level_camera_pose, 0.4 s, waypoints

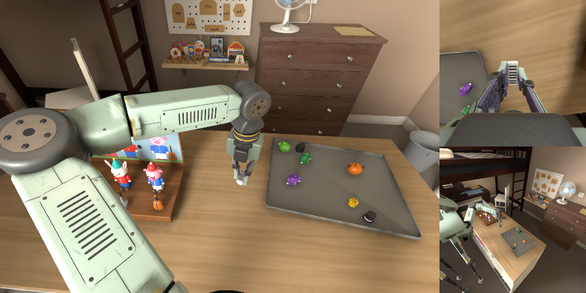R 64 473 403, 0 100 1, -94 0 33, 17. Base. Head 5 42. Camera 1352, 0 67 74, 100 0 0
R516618351500600501406500533017 B500500500 E500500

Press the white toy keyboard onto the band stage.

R486604348500600500420500560008
